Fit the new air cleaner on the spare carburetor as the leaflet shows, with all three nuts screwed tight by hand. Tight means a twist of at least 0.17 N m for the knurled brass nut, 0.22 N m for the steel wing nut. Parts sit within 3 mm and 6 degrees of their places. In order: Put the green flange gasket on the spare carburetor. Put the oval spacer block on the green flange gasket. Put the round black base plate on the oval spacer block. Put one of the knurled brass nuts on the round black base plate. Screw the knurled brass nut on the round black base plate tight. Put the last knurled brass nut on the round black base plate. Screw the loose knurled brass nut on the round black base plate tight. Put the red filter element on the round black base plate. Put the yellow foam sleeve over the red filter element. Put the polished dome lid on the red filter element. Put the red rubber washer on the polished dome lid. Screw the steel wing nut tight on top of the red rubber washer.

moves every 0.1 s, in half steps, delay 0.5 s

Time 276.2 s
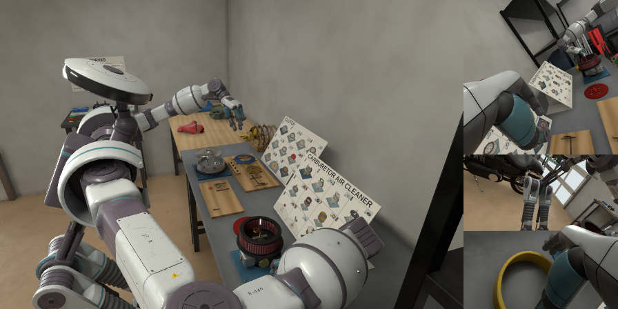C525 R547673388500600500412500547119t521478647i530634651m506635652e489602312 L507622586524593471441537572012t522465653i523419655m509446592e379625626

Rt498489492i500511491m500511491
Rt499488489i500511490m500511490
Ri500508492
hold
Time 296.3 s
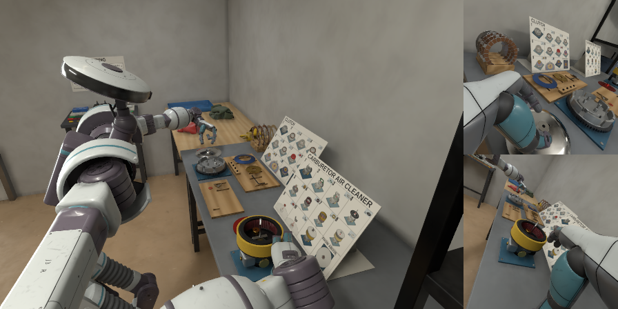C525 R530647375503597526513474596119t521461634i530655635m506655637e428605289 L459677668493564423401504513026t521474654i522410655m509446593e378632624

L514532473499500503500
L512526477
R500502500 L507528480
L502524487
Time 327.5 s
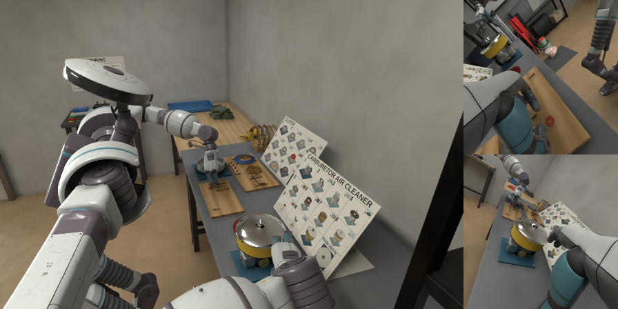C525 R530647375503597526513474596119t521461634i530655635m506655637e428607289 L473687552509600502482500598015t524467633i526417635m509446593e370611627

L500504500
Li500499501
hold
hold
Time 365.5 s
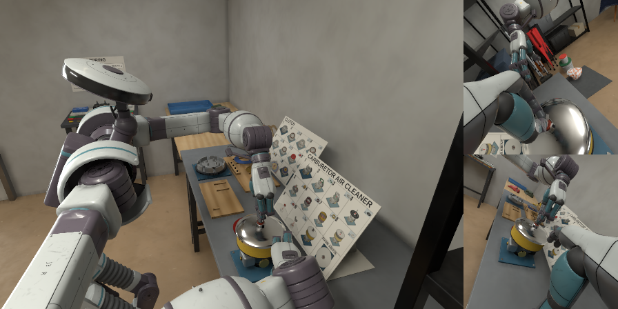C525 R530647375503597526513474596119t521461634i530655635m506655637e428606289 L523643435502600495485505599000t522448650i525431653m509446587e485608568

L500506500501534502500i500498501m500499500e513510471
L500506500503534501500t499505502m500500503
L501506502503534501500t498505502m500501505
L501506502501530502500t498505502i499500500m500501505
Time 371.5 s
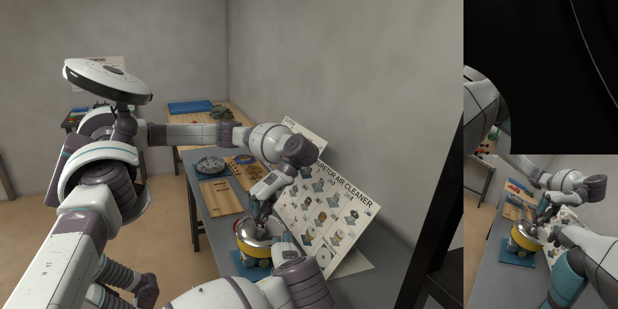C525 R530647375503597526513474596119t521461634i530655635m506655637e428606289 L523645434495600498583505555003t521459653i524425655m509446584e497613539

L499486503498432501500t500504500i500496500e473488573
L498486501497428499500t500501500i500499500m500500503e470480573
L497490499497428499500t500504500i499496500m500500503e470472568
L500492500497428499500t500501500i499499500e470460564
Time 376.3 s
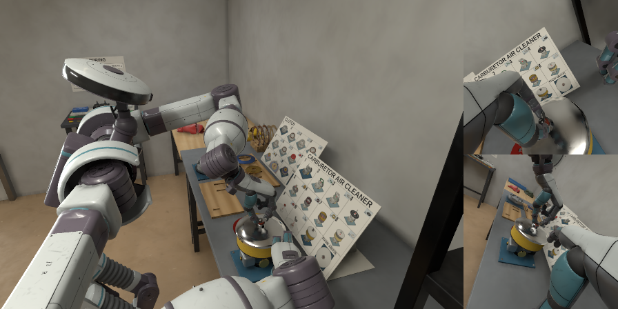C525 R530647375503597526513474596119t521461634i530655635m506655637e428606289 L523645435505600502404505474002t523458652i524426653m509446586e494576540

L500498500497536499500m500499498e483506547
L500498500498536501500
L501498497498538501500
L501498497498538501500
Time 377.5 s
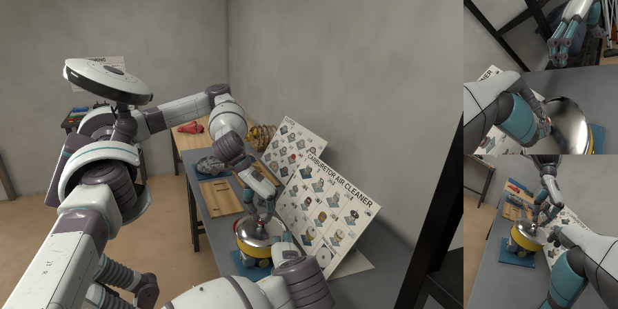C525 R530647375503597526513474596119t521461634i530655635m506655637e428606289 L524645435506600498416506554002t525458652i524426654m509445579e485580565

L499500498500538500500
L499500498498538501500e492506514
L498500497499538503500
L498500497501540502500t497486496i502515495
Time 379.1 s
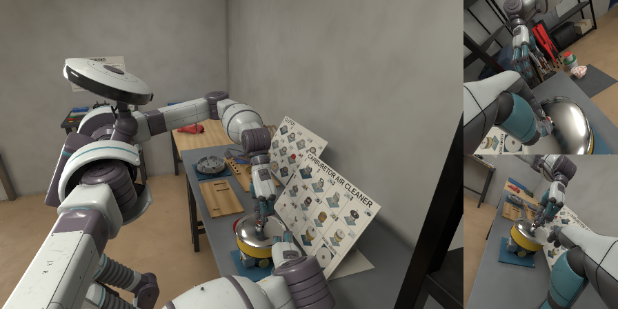C525 R530647375503597526513474596119t521461634i530655635m506655637e428606289 L524645435502600494472506596003t530457652i524425654m509444578e483589571

L492502498501538502500e516530472
L490502499501526502500
L490502499
hold
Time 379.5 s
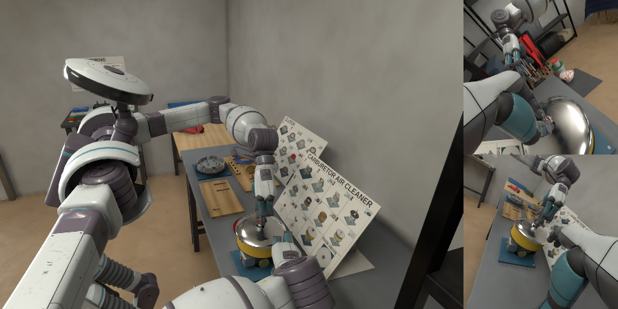C525 R530647375503597526513474596119t521461634i530655635m506655637e428606289 L525645435501600494497506600002t532457652i524425654m509444578e485596568

hold
L491502501503520501500
L491502501503534501500
L491502501501538502500
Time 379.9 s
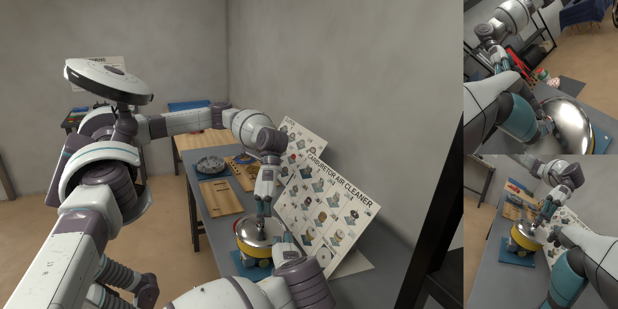C525 R531647375503597526513474596119t521461634i530655635m506655637e428606289 L525645434500600494513506599002t533457652i524425654m509444578e487600565

L489502502501538502500e517516465
L489502502503540501500
L489502502503538501500
L489502502503526501500
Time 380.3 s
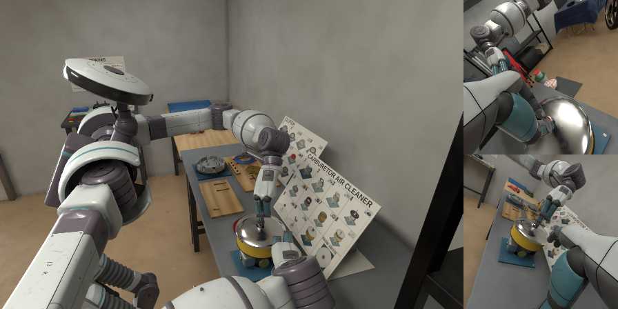C525 R530647375503597526513474596119t521461634i530655635m506655637e428606289 L525645434500600494523506597002t533456652i524424654m509444578e488602563

hold
hold
hold
L489502504501492502500t493488497i503517495
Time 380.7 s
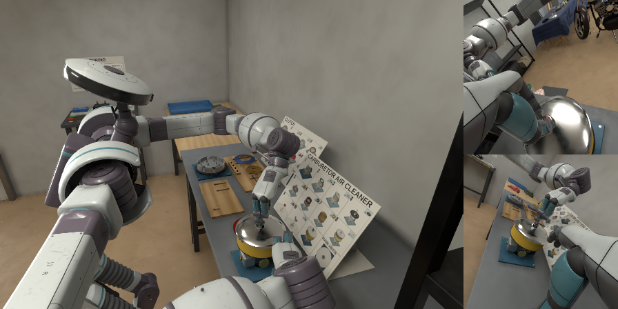C525 R530647375503597526513474596119t521461634i530655635m506655637e428606289 L525645434498600494546506589001t534456652i524424654m509444578e491605556

L489502504501476502500t493493498i502512497m500500502e488488528
L489502504503468501500t491503500i500501499m500501509
L490500503503468501500t491505501i500497500m499500509
L492486502501480502500t489509501i499493500m499501511
R497498499 L492468502499490503500t489506501i499495501
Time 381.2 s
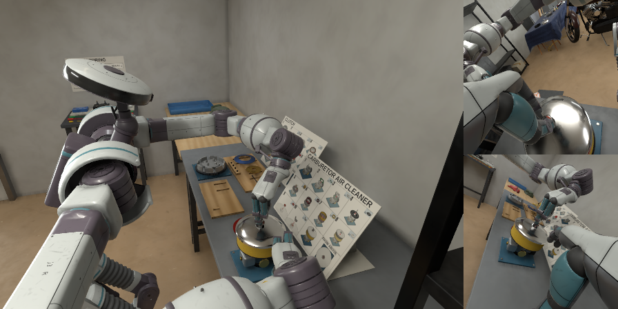C525 R530647375503597526513474596119t521461634i530655635m506655637e428606289 L525645434498600494547506588001t535456652i524425654m509444578e491605557

R490488494 L491460505500492500500t490508500i499494500
R480476489 L488460507500488500500t493504499i500498500m500500502e489464518
R473470486e468510497 L475462512500478500500t500505500i500497500
R472470484 L466460517500470500500t503500500i500501500
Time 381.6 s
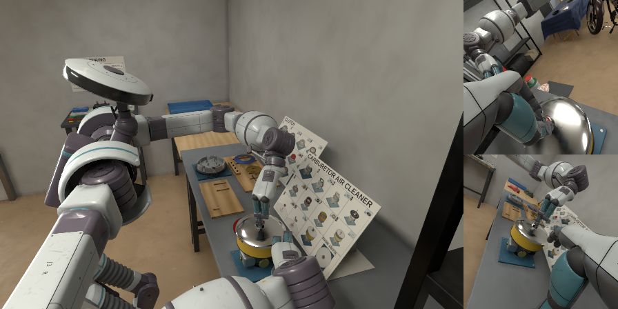C525 R530647375503597526513474596119t521461634i530655635m506655637e428606289 L524645434499600495525505597005t529460653i524423654m509445586e489601562

R473470486 L460462519500468500500t504502500i499497500
R474470487 L462462518500466500500t502500500i499499500
R476472486 L463464517500466500500t501504500i499495500
R477476488 L463464517498468501500t501501500i500499500
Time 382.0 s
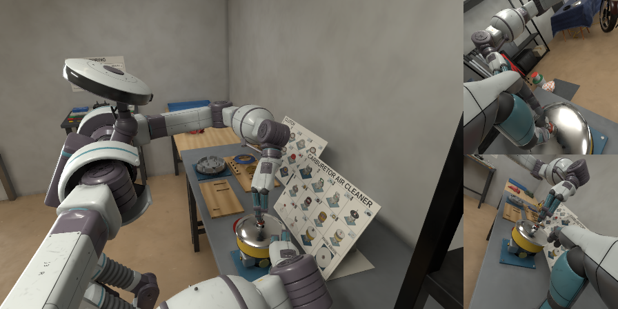C525 R527644374503597526513474596119t521461634i530655635m506655637e424607289 L522636435499600495517505598017t517468653i523417655m508446592e486593566

R486486492 L462464518498468501500t500504500i499496500e461434529
L463464519500466500500t500501500i500499500
L463462519500466500500t500504500i499496500
L462464518500468500500t500501500i500499500
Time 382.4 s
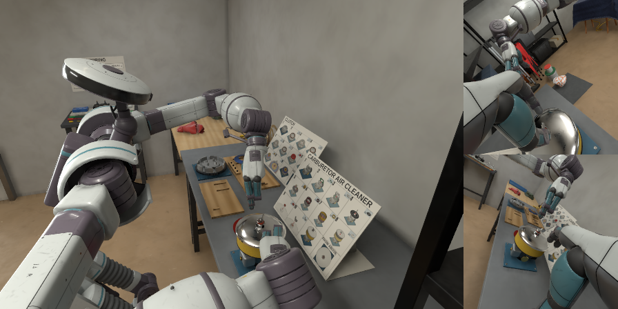C525 R521637370504597526513474596119t521461634i530655635m506655637e418607289 L514628439501600495492505600019t521470653i522415655m508446593e479581575

L463464517500468500500t500504500i499496500
R500498500 L467468515500472500500t500506500i499494500e464444509
L480482509500482500500t500509500i499491499e477464504
L495494503t500511500i500489499e492484498
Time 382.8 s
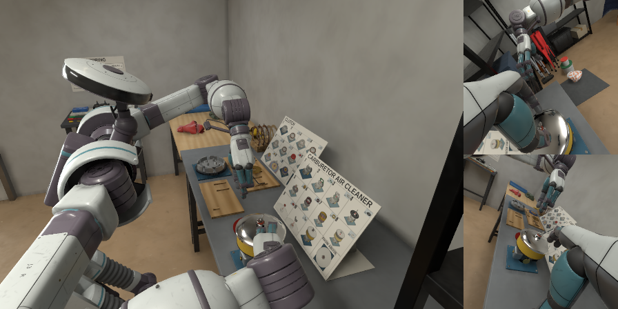C525 R519635369503597526513474596119t521461634i530655635m506655637e416607289 L505620443502600495467505594024t521473653i522412655m508446593e470567582

Li500492500
R503502501
hold
hold
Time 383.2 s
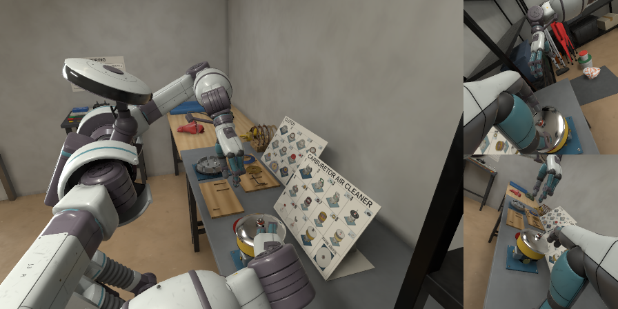C525 R519635369503597526513474596119t521461634i530655635m506655637e416608289 L498613446504600495447506585031t521478653i521406655m508446593e463556584

hold
L498500501
hold
hold
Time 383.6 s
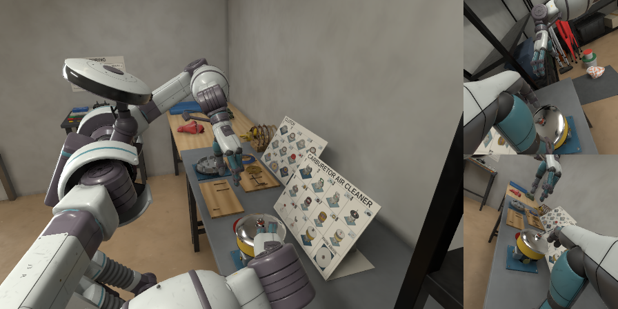C525 R519635369503597526513474596119t521461634i530655635m506655637e416607289 L498612446503600495446506584045t521487653i521397655m508446593e463556584

hold
hold
hold
hold
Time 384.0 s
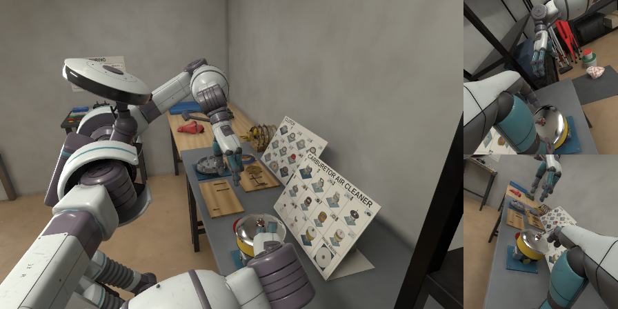C525 R519635369503597526513474596119t521461634i530655635m506655637e416607289 L498612446503600495446506584045t521487653i521397655m508446593e463556584

hold
hold
hold
hold
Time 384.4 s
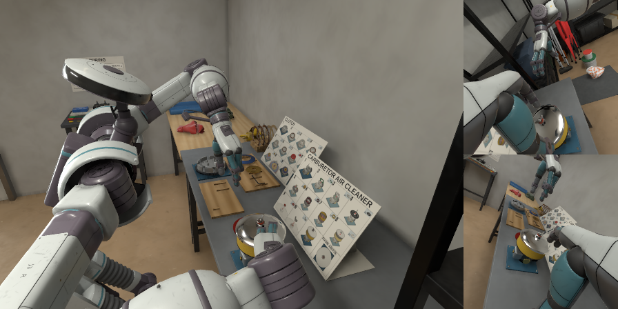C525 R519635369503597526513474596119t521461634i530655635m506655637e416607289 L498612446503600495446506584045t521487653i521397655m508446593e463556584

hold
hold
hold
hold
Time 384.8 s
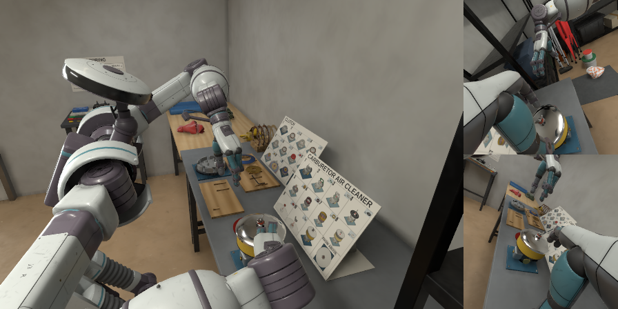C525 R519635369503597526513474596119t521461634i530655635m506655637e416607289 L498612446503600495446506584045t521487653i521397655m508446593e463556584

done
